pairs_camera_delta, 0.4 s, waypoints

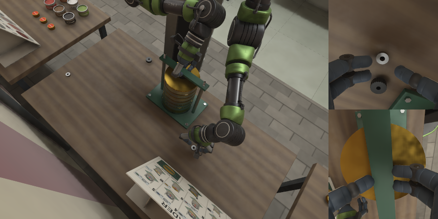R 74 -142 788, -8 45 89, 65 -65 39, 23, tips 0 -21 129, 12 20 131, -12 20 130. L 126 150 852, -6 45 89, -93 -34 11, 30, tips 0 24 129, 12 -23 131, -12 -23 131. Base. Camera 851, 6 -46 -89

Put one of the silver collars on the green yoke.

R: position x=-2 y=+1 z=-1 grip=-15 thumb thumb_x=+0 thumb_y=+7 thumb_z=-3 index index_x=+0 index_y=-5 index_z=-2 middle middle_x=+0 middle_y=-7 middle_z=-2 | L: position x=+0 y=+0 z=+0 rotation rx=+0.1 ry=+0.0 rz=+0.0 grip=-1 thumb thumb_x=+0 thumb_y=-1 thumb_z=+1 index index_x=+0 index_y=+0 index_z=+0 middle middle_x=+0 middle_y=+0 middle_z=+0 | base forward=+0 left=+0 turn_left=+0.0
